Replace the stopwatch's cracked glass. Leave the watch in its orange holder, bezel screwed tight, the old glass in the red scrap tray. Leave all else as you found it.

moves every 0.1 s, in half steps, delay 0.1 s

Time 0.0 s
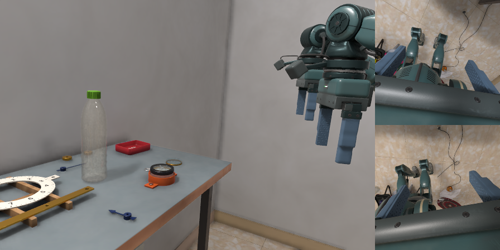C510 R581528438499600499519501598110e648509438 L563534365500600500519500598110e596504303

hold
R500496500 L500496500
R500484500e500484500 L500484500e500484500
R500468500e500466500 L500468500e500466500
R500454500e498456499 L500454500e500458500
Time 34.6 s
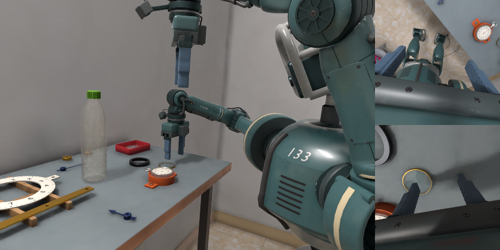C510 R488579489500600500557500582069e551547523 L493509393500600500490500599110e543479343

hold
R497500494500508500500
R492500489500516500500
R489500483500522500500
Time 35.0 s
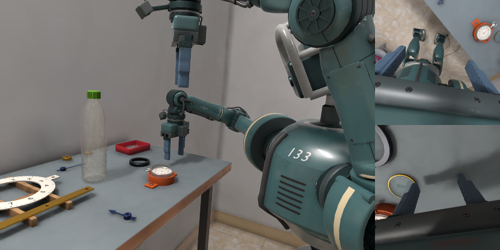C510 R488579488500600500561500579069e551546523 L493509393500600500490500599110e543479343

R488500480499528502500
R486500476499530502500
R483500473500530500500
R483498473500530500500e478468490
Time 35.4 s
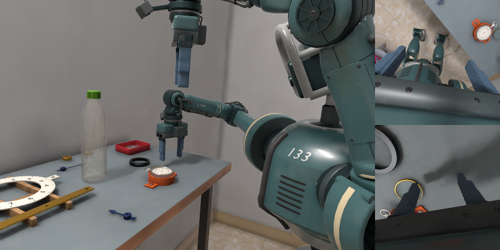C510 R485579483500600500576500565069e548540522 L493509393500600500490500599110e543479343

R485500474500530500500
R485500478499530502500
R487500482499530502500
R492500485500524500500
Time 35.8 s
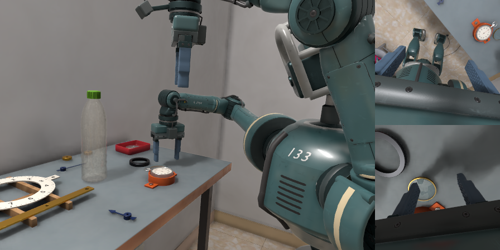C510 R481579478500600500589500545069e544534520 L493509393500600500490500599110e543479343

R495500488500518500500
R497500494
R498500499500502500500
hold
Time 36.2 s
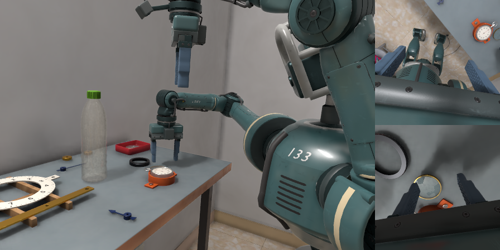C510 R480579476500600500594500535069e542530519 L493509393500600500490500599110e543479343

hold
R499476497
R495458493
R482472474
R470500459
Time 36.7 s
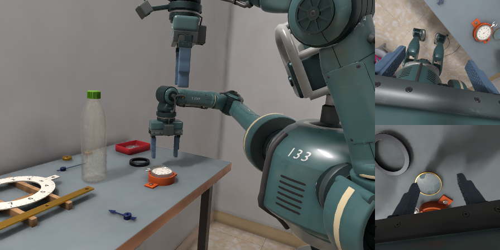C510 R480574475500600500594500535069e541528518 L493509393500600500490500599110e543479343

R478524470
R492534489
R501526498
hold
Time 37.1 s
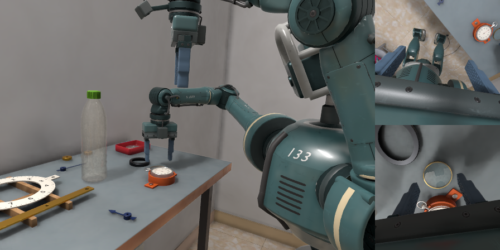C510 R476578469501600500594499535069e536523514 L493509392500600500490500599110e543479343

hold
hold
R500512500
R500522500
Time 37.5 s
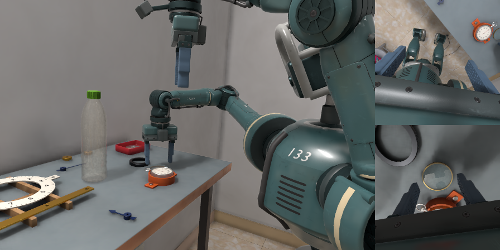C510 R476579469500600500594500535069e536523514 L493509393500600500490500599110e543479343

R500526500
R498524499
R500518500
R500510500
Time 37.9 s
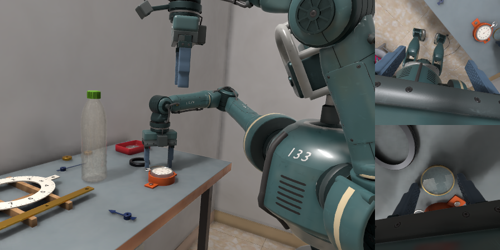C510 R476584469500600500594500535069e535524514 L493509393500600500490500599110e543479343

R500506500
hold
R500504500500500500500
hold
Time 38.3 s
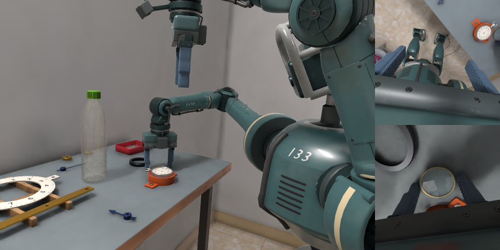C510 R476585469500600500594500535069e535525515 L493509393500600500490500599110e543479343

R500502500
R500496500
R500492500
R498492499
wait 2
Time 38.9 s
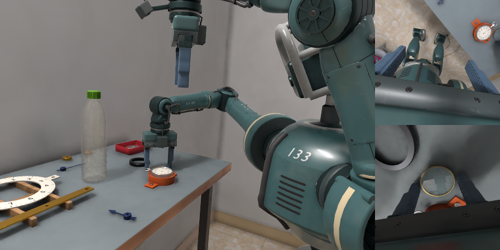C510 R476584469500600500594500535069e535524514 L493509393500600500490500599110e543479343

R499500502500500500487
hold
R502500501
Re499508502
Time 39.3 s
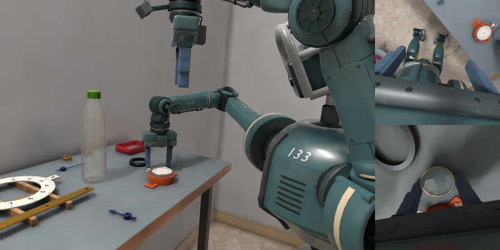C510 R476584469500600500594500535060e535524514 L493509393500600500490500599110e543479343

R500496500
R500480500500494500500
R499458497500488500500
R504440484500482500500
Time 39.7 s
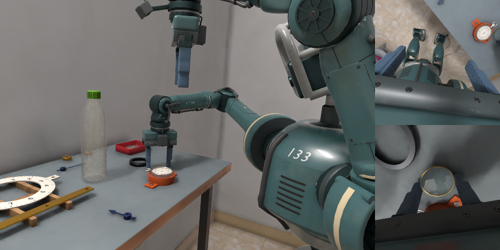C510 R476582469500600500593500537060e535525515 L493509393500600500490500599110e543479343

R509434466500476500500
R514452437500474500500
R517476414500476500500
R519498415501476498500e466468466
